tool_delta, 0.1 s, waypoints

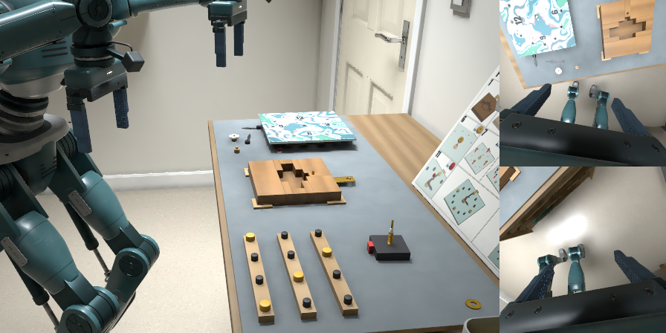R -251 307 820, 1 100 0, -29 1 -96, 110. L -44 242 1143, 0 100 0, -29 0 -96, 110. Base. Camera 498, 0 41 91, 100 0 0

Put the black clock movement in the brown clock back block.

R499500501501500500500 L500500500 B510490510
